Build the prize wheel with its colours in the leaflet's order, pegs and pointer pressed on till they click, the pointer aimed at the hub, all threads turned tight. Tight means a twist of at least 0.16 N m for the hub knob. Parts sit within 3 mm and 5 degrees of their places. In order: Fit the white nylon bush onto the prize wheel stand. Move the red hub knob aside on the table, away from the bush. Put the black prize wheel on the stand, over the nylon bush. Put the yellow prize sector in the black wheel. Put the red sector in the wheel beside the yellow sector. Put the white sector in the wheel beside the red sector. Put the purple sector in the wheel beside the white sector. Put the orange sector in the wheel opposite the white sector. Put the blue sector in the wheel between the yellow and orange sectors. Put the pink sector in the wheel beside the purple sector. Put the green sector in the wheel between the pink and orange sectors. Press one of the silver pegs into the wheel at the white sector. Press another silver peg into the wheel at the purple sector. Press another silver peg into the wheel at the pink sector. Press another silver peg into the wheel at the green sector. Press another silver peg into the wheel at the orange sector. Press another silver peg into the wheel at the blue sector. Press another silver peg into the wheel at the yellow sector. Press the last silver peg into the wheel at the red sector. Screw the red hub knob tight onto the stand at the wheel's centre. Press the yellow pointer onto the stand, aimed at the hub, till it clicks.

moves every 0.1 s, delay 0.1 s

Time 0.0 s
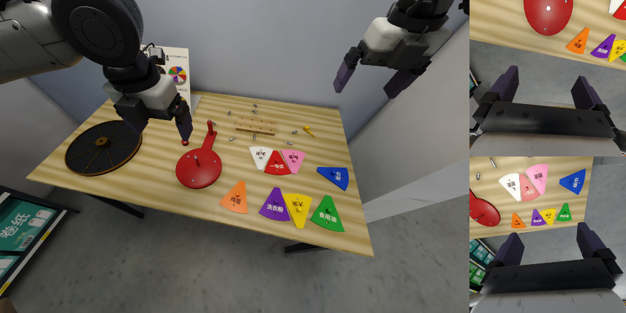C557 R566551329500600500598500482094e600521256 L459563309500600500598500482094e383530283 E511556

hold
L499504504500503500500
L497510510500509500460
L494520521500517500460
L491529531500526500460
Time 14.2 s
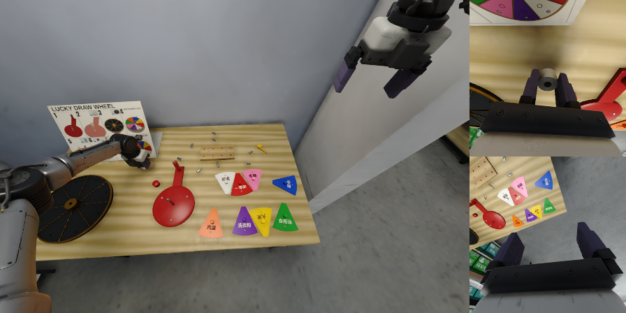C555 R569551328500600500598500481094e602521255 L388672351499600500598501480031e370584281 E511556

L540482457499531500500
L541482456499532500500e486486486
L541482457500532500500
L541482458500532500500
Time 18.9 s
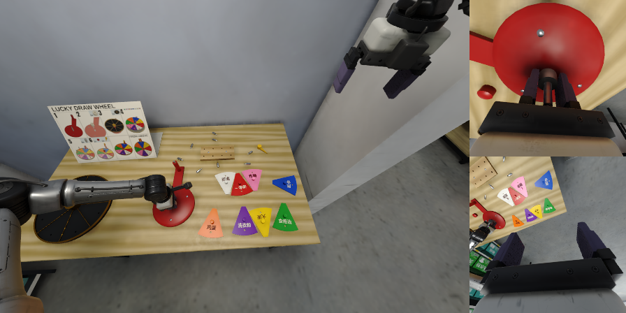C555 R569551328500600500598500481094e602521255 L429678307500600500525500403031e368587278 E511556

hold
hold
hold
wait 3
L500493500
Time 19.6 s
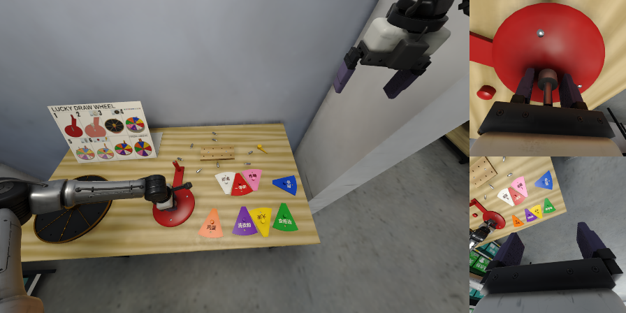C555 R569551328500600500598500481094e602521255 L429678307500600500525500403046e368587278 E511556

L499484500e497490499
L499471501500499500500
L498460503500496500506
L492454508500490500500
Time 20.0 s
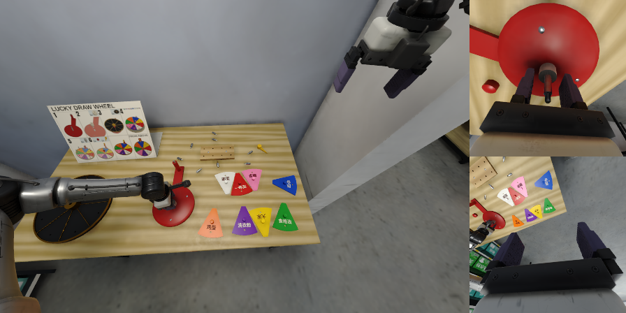C555 R569551328500600500598500481094e602521255 L429669307500600501526501403046e364581276 E511556

L484455515499483500500
L472466525499477500500
L463482534500473500500
L460504538500471500500e498499497
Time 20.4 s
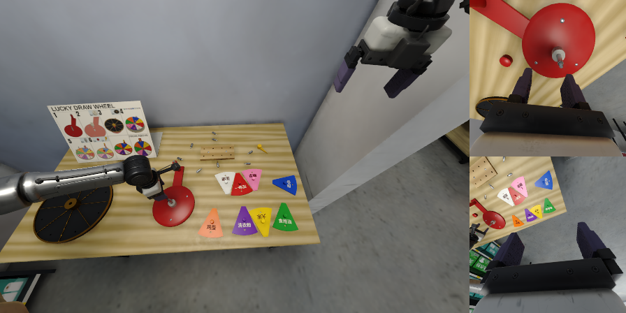C555 R569551328500600500598500481094e602520255 L421652315500600500551500414052e359576269 E511556

L461522537500471500500e504504505
L467537532500472500500e508510510
L474544524500475500500e511514513
L484539514500481501500
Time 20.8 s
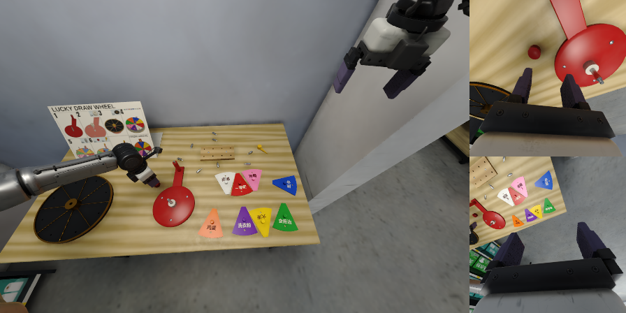C555 R569551328500600500598500481094e602521255 L405663330500600500581499442052e362580273 E511556

L492528507501487501500
L497515503501493500500
hold
hold
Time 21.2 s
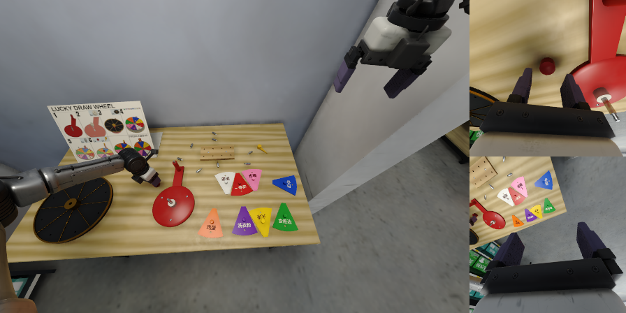C555 R569551328500600500598500481094e602521255 L402673333500600500590500456052e364582275 E511556

hold
hold
L500501500
hold
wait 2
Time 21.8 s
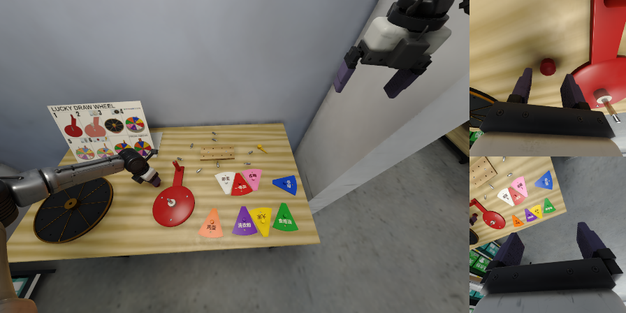C555 R569551328500600500598500481094e602521255 L402673333500600500590500456052e364582275 E511556

L500503500
L500506500
L500511500
L500514500
L500516500
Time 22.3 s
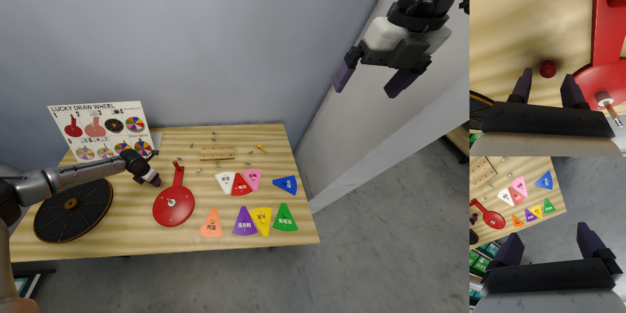C555 R569551328500600500598500481094e602521255 L402676333500600500590500456052e366584276 E511556

L500516500
L500513500
L500508500
L500504500
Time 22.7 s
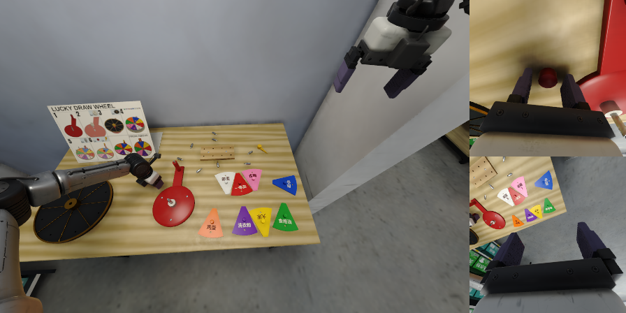C555 R569551328500600500598500481094e602521255 L402682333500600500590500456052e367587277 E511556

hold
hold
L499499500500500500460
L499500500500500500460
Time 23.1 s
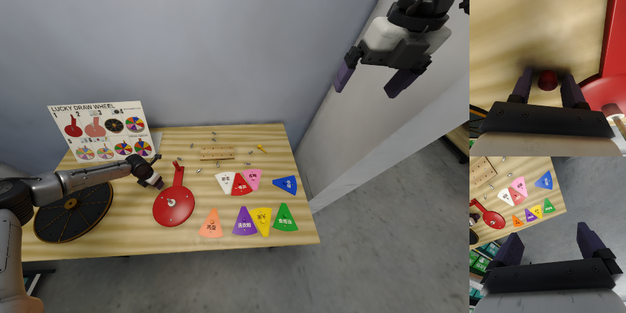C555 R569551328500600500598500481094e602521255 L402683333500600500590500456052e367587278 E511556

L500500500500500500460
hold
hold
L500500500500500500460
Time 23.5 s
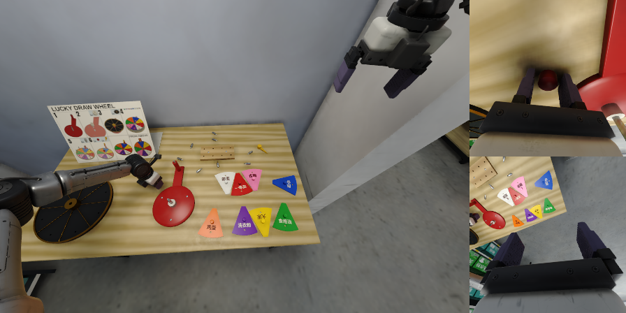C555 R569551328500600500598500481094e602521255 L402683333500600500590500456034e367587277 E511556

L500500500500500500466
hold
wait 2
L500497500
L499493501
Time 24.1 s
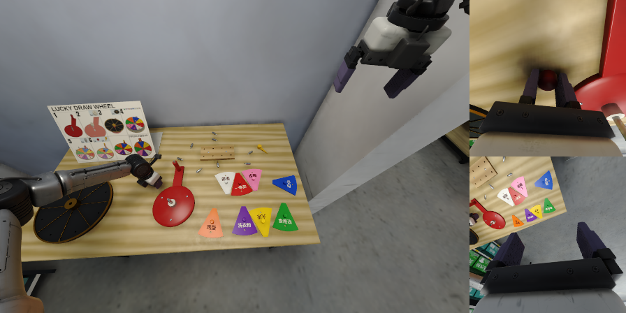C555 R569551328500600500598500481094e602521255 L402682333500600500590500456031e367587277 E511556

L495490507
L490489515
L482492527
L475496537
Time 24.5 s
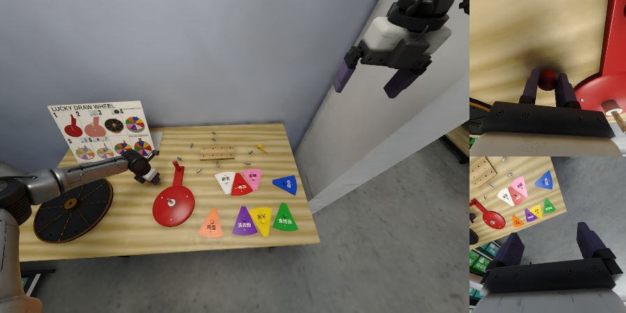C555 R569551328500600500598500481094e602521255 L398678339500600500590500456031e368586278 E511556

L473501540
L475503537
L482505527e520508516
L490505515
